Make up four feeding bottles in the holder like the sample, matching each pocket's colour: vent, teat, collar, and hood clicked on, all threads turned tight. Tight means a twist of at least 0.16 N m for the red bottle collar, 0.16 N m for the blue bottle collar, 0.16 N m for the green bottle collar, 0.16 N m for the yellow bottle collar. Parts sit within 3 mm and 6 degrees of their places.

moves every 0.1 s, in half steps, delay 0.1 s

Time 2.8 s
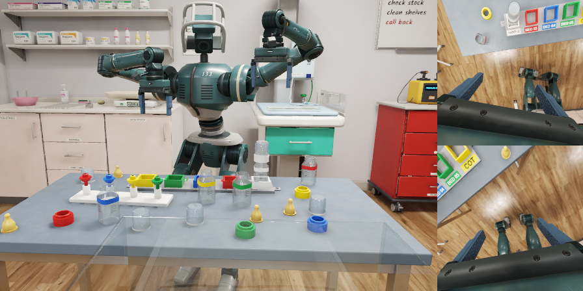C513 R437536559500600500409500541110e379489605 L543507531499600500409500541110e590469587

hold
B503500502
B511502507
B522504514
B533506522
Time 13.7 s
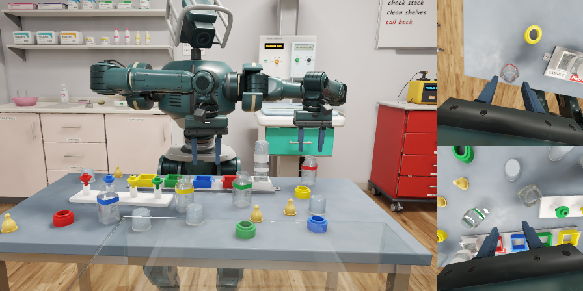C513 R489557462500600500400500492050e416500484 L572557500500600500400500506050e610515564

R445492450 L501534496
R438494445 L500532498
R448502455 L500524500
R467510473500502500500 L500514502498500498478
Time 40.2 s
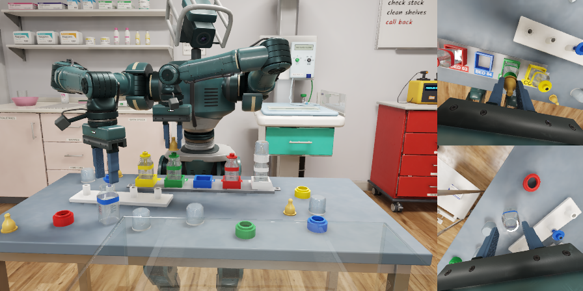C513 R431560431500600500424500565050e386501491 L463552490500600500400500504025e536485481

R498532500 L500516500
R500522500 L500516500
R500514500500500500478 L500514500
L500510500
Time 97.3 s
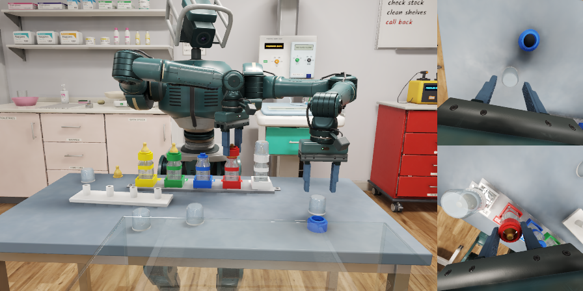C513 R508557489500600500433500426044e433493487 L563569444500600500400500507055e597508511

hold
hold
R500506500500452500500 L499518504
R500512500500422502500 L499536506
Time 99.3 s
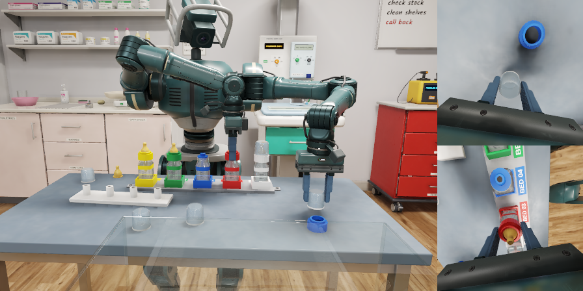C513 R508560489499600501521500598044e437480491 L561573447500600500400500507042e598508512

R502504498498614500500 L474398525
R500504498500614500500 L476408526
R500504498500616498500e515466517 L480434520
R500504498500618500500 L485462515
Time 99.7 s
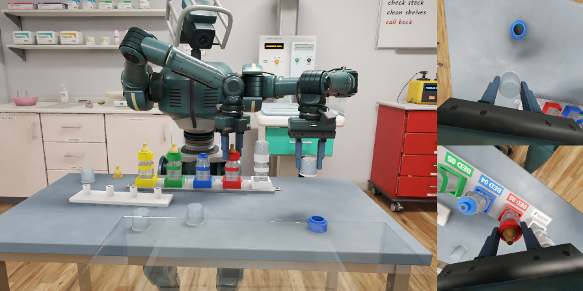C513 R508560489500600501587500549044e440474495 L556552452500600499400500507042e599502514

R500504498500616500500 L493484507
R500504498500616500500e510486512
R500504498498614500500e505494505
R500504498500616500500e505494505
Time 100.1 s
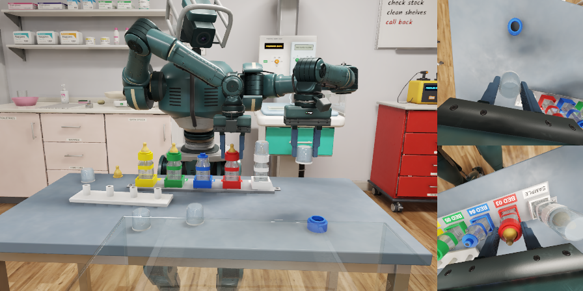C513 R508560489500600501594500465044e442470498 L554548454500600500400500507042e599501514

R498504498500614500500 L500500500
R498504500500606500500
R498504500498568500500
R500504500500526500500
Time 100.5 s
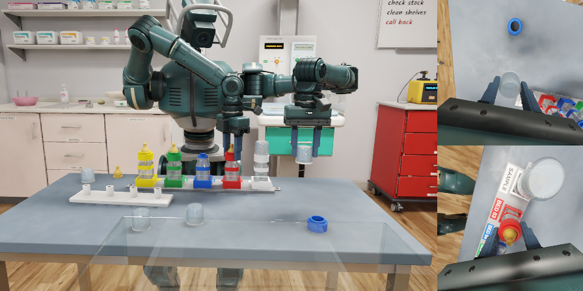C513 R508560489500600500541500409044e445466502 L554548454500600500400500507042e599501514

R500504498500506500500
hold
R498504500500498500510
hold
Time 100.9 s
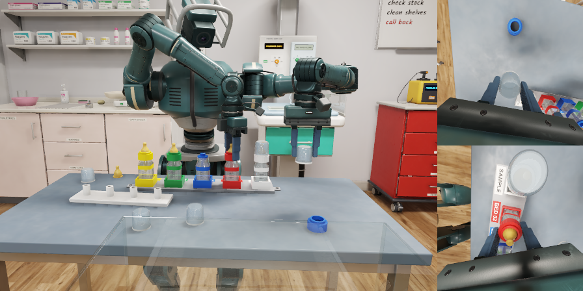C513 R508560489500600500536500407044e445466502 L554548454500600500400500507042e599501514

hold
hold
R502498500498492500500
R502498500498452500500
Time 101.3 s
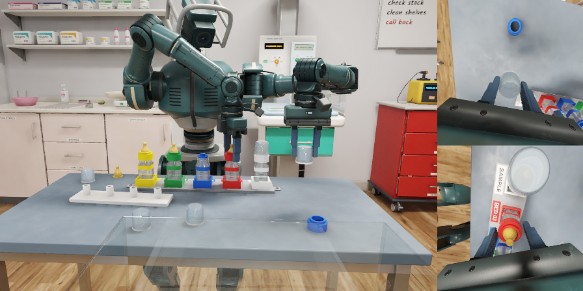C513 R507561489500600500538500407054e445467501 L554548454500600500400500507042e599501514

R500500500500410500500
R500500498500390500500
R500500498500386500500
R500500500500384502500
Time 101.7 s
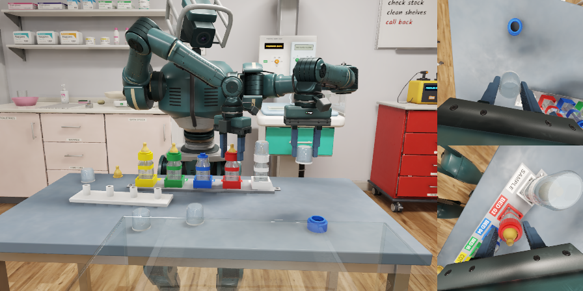C513 R508560488500600500587500450054e441473496 L554548454500600500400500507042e599501514

R500500500498384500500
R500500500498384500500
R500500500500384500500
R500500500500384500500
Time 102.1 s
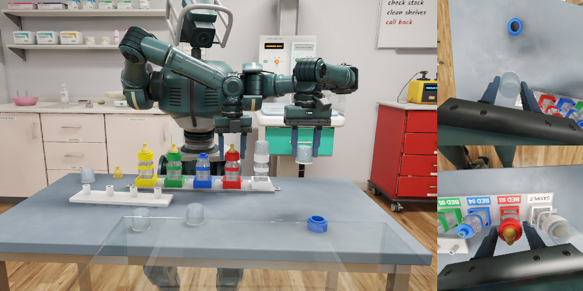C513 R508560489500600500593500536054e438479492 L554548454500600500400500507042e599501514

R500500500500386500500
R500502502498386500500
R500502500498386500500
R500500500500384500500
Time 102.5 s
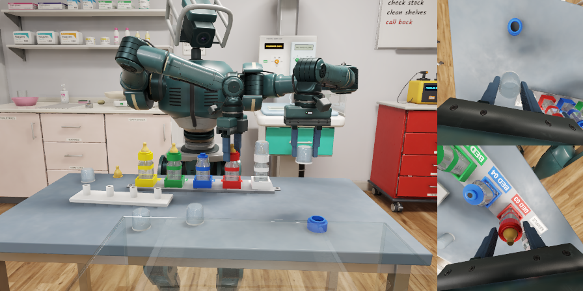C513 R508561489500600500534500594054e435485489 L554548454500600500400500507042e599501514

R500500500500384500500
R500500500500384500500
R502500500498384500500e499516496
R500500500498384500500
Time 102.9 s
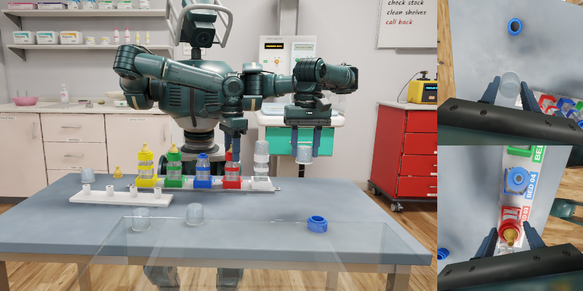C513 R508560489500600500450500586054e434490487 L554548454500600500400500507042e599501514

R500500500500390502500
R500500500500424502500
R500500500500460500484
R500500500500484500500
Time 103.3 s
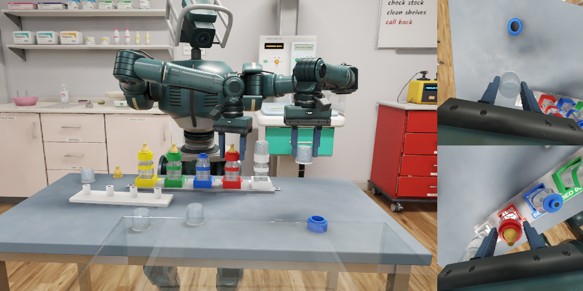C513 R508560488500600500407500536054e434493487 L554548454500600500400500507042e599501514

hold
hold
R500500500500508500500
R500500500500550500500
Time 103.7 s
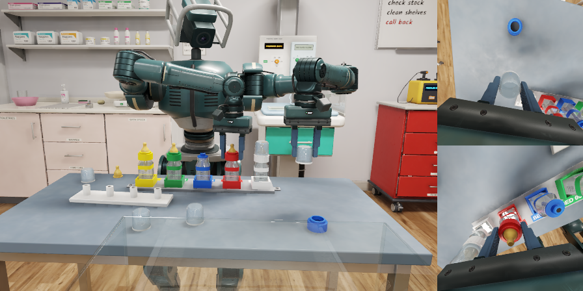C513 R508560488500600500406500533044e434493487 L554548454500600500400500507042e599501514

R500500500500594498490
R500502500500614498500e501476506
R502502500500618500500
R502502500500618500500
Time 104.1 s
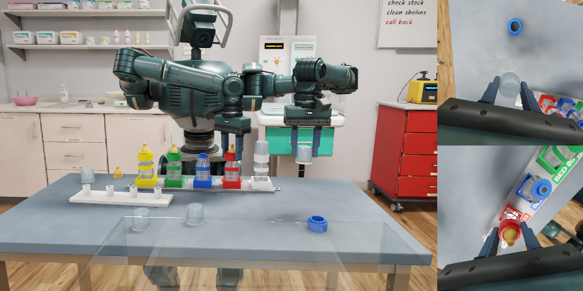C513 R508561488500600500448500585044e435489488 L554548454500600500400500507042e599501514

R500500500500618498500
R500502500500618498500
R502500500500618498500
R502500498500618500500
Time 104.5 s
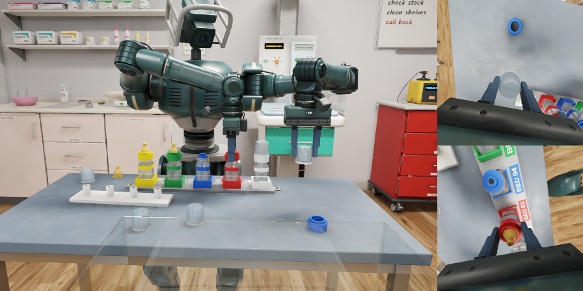C513 R508561489500600500534500594044e436484490 L554548454500600500400500507042e599501514

R502502498500618500500
R500502498500620498500e511468515
R500502498498618498500
R500502498500618500500 L500502500
